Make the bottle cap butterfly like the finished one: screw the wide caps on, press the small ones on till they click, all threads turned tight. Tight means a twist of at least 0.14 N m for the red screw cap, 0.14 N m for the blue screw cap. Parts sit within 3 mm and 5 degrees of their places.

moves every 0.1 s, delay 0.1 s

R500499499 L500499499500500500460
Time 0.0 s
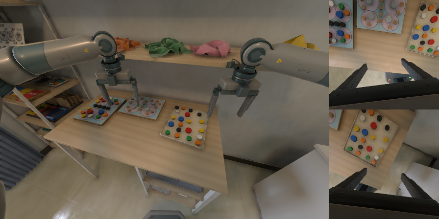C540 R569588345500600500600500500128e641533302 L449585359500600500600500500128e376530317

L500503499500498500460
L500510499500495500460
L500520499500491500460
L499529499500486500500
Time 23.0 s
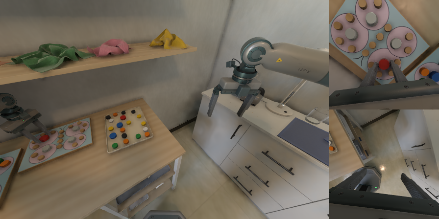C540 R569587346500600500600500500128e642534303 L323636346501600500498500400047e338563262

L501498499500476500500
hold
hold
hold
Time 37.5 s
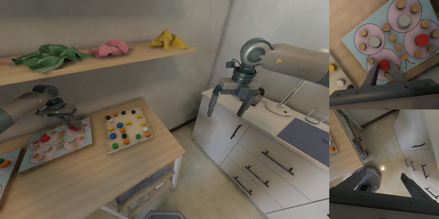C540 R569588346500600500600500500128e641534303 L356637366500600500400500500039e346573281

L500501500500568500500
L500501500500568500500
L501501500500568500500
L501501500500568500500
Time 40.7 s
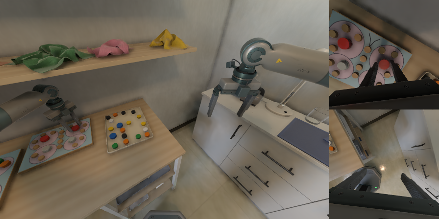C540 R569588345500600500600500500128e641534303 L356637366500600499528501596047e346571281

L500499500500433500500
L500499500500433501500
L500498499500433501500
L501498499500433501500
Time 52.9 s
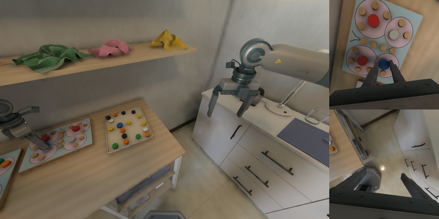C540 R569588346500600500600500500128e642534303 L338633330500600500587500450039e335557245

hold
hold
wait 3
L502498500
hold
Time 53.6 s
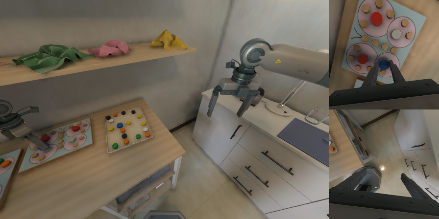C540 R569588346500600500600500500128e642534303 L338633330500600500588500453039e335556245

hold
hold
L501503499
L501506499500499501500
L501510499
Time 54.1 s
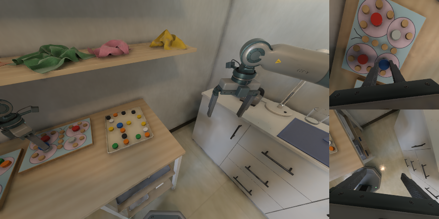C540 R569588346500600500600500500128e642534303 L338633331500600500588500453039e335557245

L501511500500498500500
L501509500500499500500
L501506499500503500500
L502503500501523500500
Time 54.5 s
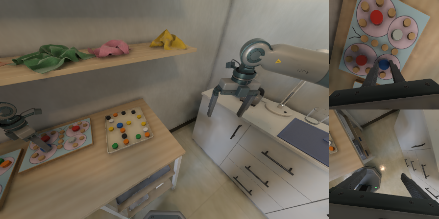C540 R569588346500600500600500500128e642534303 L338637330500600499589500454040e335558246

L502503500501544499500
L502503500500560499500
L502502499500565499500
L501501499501567499500
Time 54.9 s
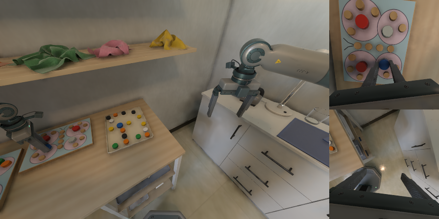C540 R569588346500600500600500500128e641534303 L338637331500600500564500423040e335558247

L501501499500567499500
L501501499500568500500
L501501499500568500500
L501501499500568500500
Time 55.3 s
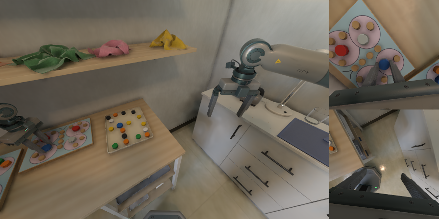C540 R569588346500600500600500500128e641534303 L338637331500600500500500400039e335558246

L501501499500567500500
L501501499500567500500
L501501499500567500500
L501501499500568500500
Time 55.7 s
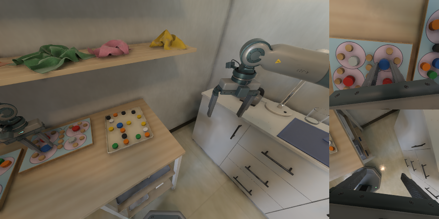C540 R569588346500600500600500500128e641534303 L338637330500600500422500438039e335558246

L501501499500568500500
L501501499500568500500
L501501499500568500500
L501501499500567500500
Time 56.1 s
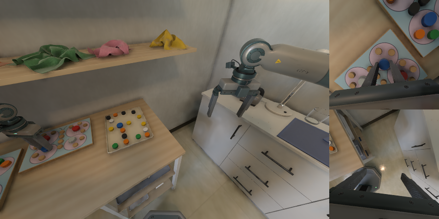C540 R569588346500600500600500500128e641534303 L338637330500600500401500513039e335558246

L501501499500567500500
L501501500500567500500
L501501500500568500500
L501501500500568500500
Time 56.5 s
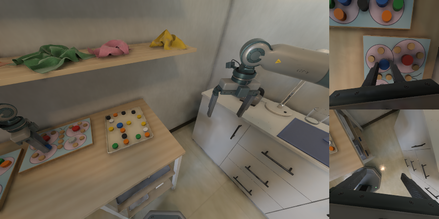C540 R569588346500600500600500500128e641534303 L338638330500600500440500580039e335558246

L501501500500568500500
L501501500500568500500
L501501500500567500500
L501501500500567500500
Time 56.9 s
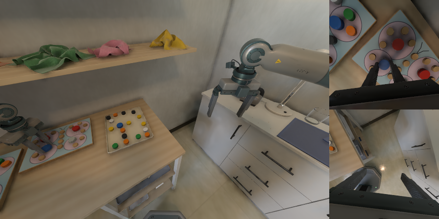C540 R569588346500600500600500500128e641534303 L338638331500600500516500599039e335558246

L501501500500567500500
L501501500500568500500
L501501500500564500500
L501501500500546500500
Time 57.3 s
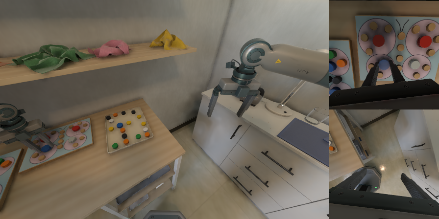C540 R569588346500600500600500500128e641534303 L338638331500600500582500557039e335559246

hold
hold
hold
hold
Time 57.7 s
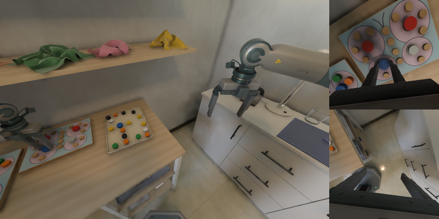C540 R569588346500600500600500500128e641534303 L338638331500600500598500521039e335559247

L501501500500500500510
L501501500500500500508
hold
hold
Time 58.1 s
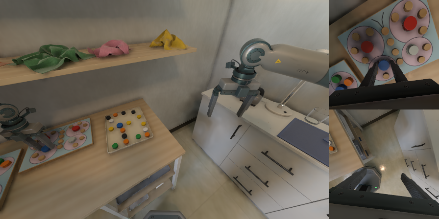C540 R569588346500600500600500500128e641534303 L338639331500600500598500521047e335559246

L501497498501499501500
L501496498500492501500
L501495498500482500500
L501495499500464500500
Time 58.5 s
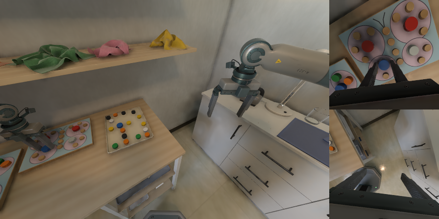C540 R569588346500600500600500500128e641534303 L338638331500600500597500526047e335558246

L501496499500449500500
L501498499500438500500
L501499499500434500500
L500499499500433500500
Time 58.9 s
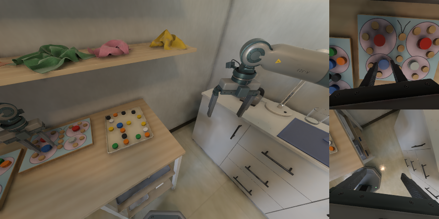C540 R569588346500600500600500500128e642534303 L338637331500600500565500576047e335558246

L500499499500433500500
L501498499500433500500
L501498499500433500500
L501498499500433500500
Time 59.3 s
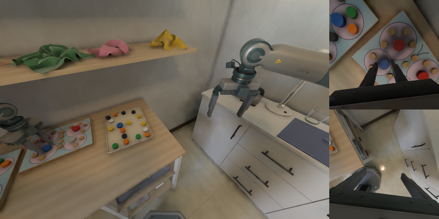C540 R569588346500600500600500500128e642534303 L338637330500600499491501600047e335559246

L501499499500433500500
L501499499500433501500
L501499499500433501500
L501499499500433501500
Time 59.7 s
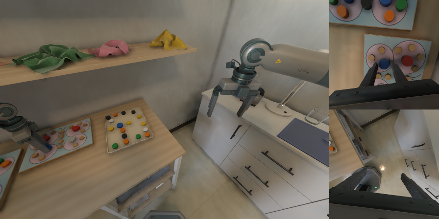C540 R569588346500600500600500500128e642534303 L338637330500600499422501563047e335559246

L501499499500433500500
L501498499500433500500
L501498499501433500500
L501498499500433500500
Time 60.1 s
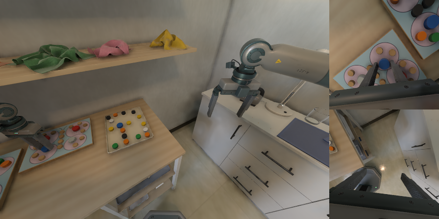C540 R569588346500600500600500500128e642534303 L338637330500600499401500487047e335559246

L501499499500433500500
L500499499500433500500
L500499499500433501500
L500498499500433501500
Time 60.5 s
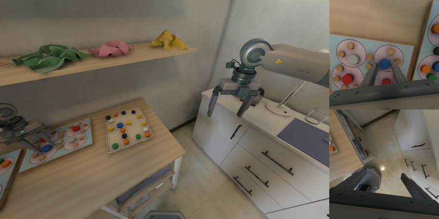C540 R569588346500600500600500500128e642534303 L338637330501600500440500420047e335559246

L501498499500437500500
L501499499500455500500
hold
hold
